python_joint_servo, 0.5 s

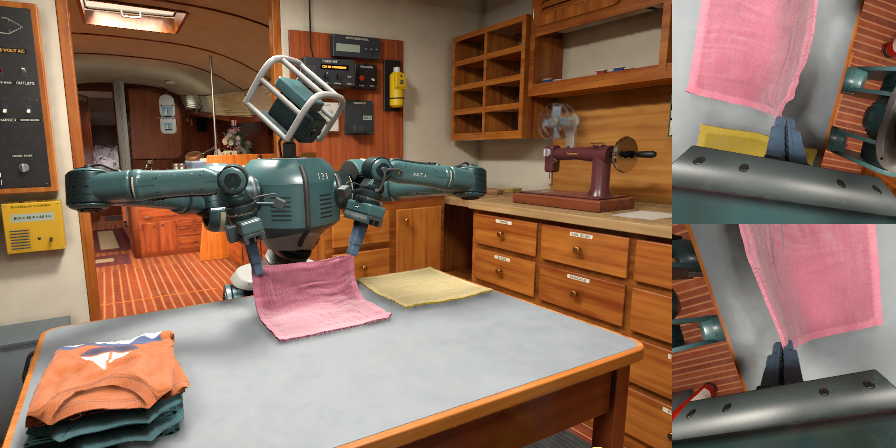R joints 109 65 -95 139 -72 81 -18, 295 -178 901, 0 20 -98, 100 2 1, 3. L joints 94 44 -78 136 103 -79 5, 287 67 915, -1 -32 -95, -100 -4 3, 2. Torso joints 267. Base. Camera 1293 -437 1165, -90 41 -16, 42 91 -2
right.servo_j([1.901, 1.136, -1.660, 2.420, -1.265, 1.411, -0.309])
right.gripper.move(0.003)
left.servo_j([1.645, 0.774, -1.359, 2.371, 1.795, -1.384, 0.093])
left.gripper.move(0.002)
torso.move(0.267)
base.move(0.000, 0.000, 0.000)

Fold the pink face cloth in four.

right.servo_j([1.894, 1.023, -1.660, 2.243, -1.206, 1.491, -0.365])
right.gripper.move(0.000)
left.servo_j([1.667, 0.734, -1.377, 2.194, 1.881, -1.435, -0.028])
left.gripper.move(0.004)
